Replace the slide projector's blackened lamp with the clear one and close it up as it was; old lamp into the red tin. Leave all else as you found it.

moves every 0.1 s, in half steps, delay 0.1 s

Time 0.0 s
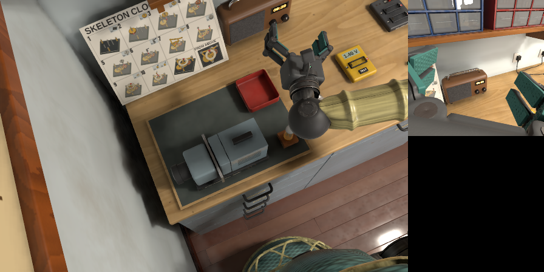C569 R535675374497512599595530499112e655650322

hold
R496500493500496498500
R488500483499490496500
R483498477498480491500
R483498477499472487497
R485500478497468487500
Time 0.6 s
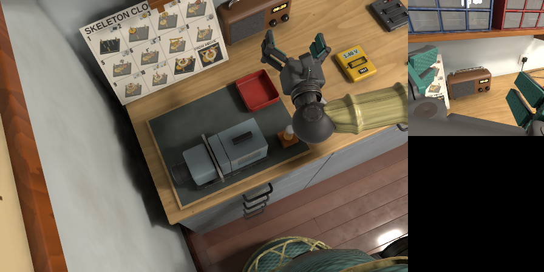C569 R531675369485514598596525511109e659651321

R485502478497466485500
R483500477497464485500
R483500477497464485500
R485500478497464487500
R483502477497464487497
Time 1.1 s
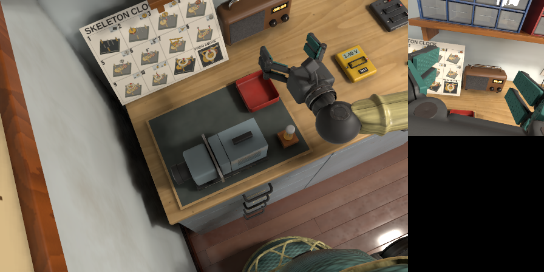C569 R527676364458520589591513540109e672659320

R483502477497464485500
R483502477497464485500
R485502478497466485500
R485502478497466485500
R483502477497464487500
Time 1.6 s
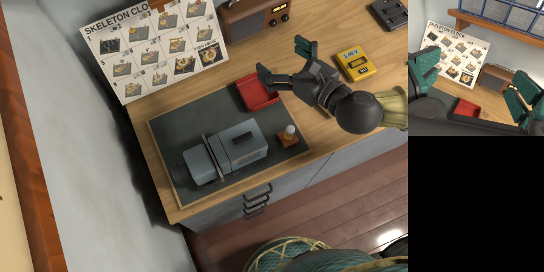C569 R523676358436529571575502566106e680666319

R485504478497464487496
R485506478497464485500
R483506475497464485497
R483506475496466485500
R485506478496466485500
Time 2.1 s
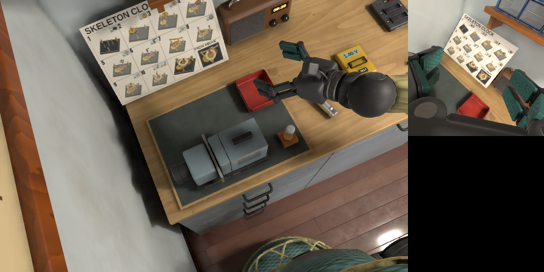C569 R519678351422540548550496586102e683670320

R485508478497464487500
R483510475497464487497
R485510478497466485500
R485510476497464485500
R485514478497464485500
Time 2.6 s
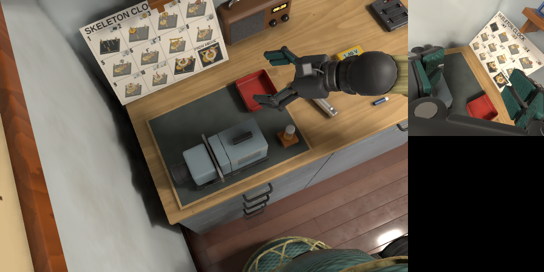C569 R515680345417551521520493598099e681675326

R485516478497466485500
R483518475497466485500
R483518475496464485497
R485520478496464485500
R487524478497466487497
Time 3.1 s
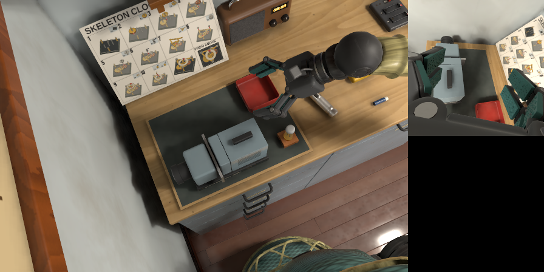C569 R512685339422563493488495599096e673679336

R486532474497466487500
R484540472497466485500
R480560473497472487500
R479582474498482491500
R487584478
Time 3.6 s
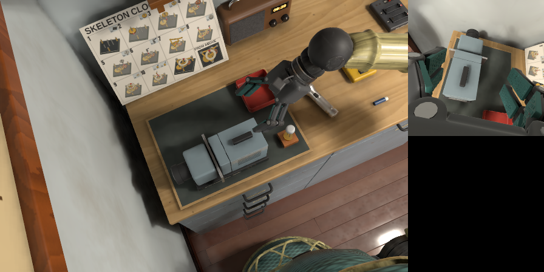C569 R507699332434570473462500592094e663684345

R495570488
R499544496500500500500
R499518498
hold
hold
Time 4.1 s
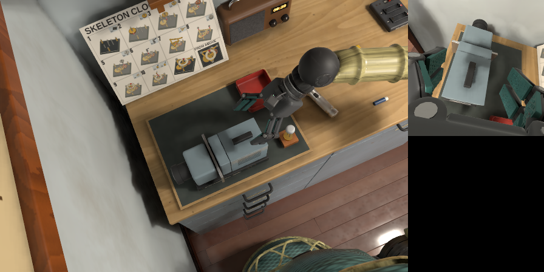C569 R506709330435570472461500592094e663687346

R498502500500500500472
R487522493
R475542486500498500460
R467550482500498498462
R471546485500500500474
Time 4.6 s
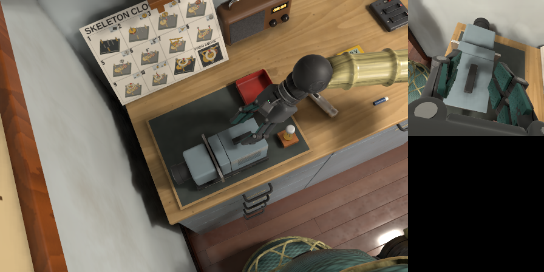C569 R502716328435571472460500592041e659687349

R484534490
R493524494500500500500
R498512500
hold
hold
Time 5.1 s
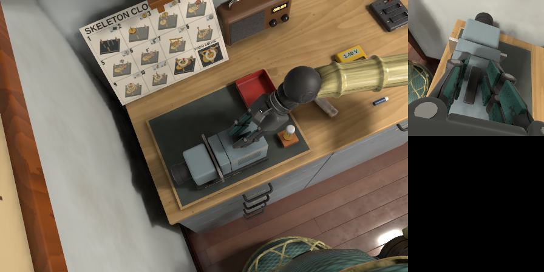C569 R500722327435571472460500592030e657688350

R500500500500500500478
hold
hold
hold
hold
hold
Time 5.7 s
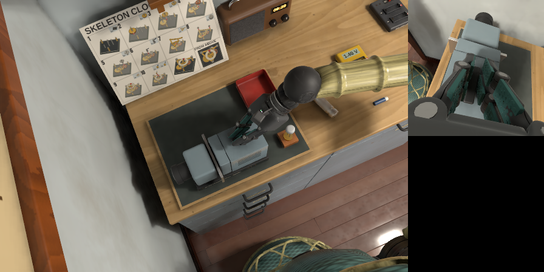C569 R500722327435571472460500592015e657688350

R500482500
R502460500
R504436499
R504422499
R502410500
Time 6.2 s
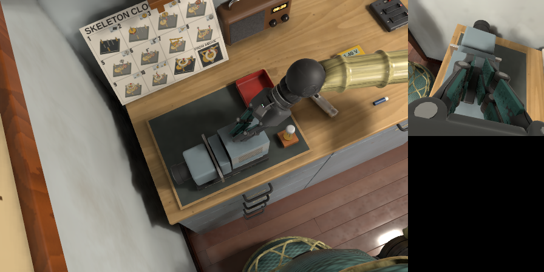C569 R501710327435571472460500592015e657684348

R500412500
R498426500
R499446498
R498472500
hold
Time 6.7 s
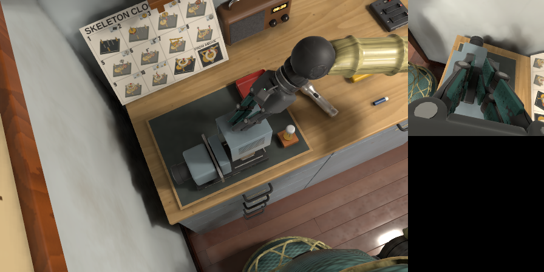C569 R501693327435571472460500592015e656679346

R500500500
hold
R498496501
R481486510
R462476522
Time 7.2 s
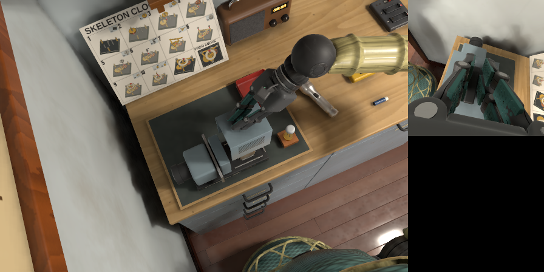C569 R499692328435571472460500592015e654678346

R437476538
R418482550
R410490557
R410496557
R420504551
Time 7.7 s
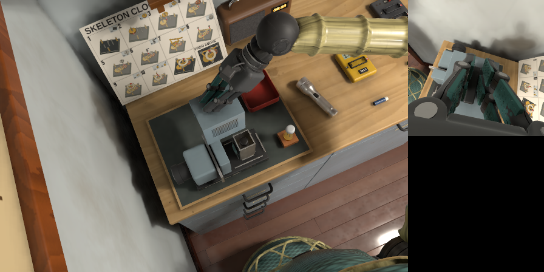C569 R479688341436571471459501591015e633675352

R430518543
R449548533
R465580525
R480600516
R488604507e500534516
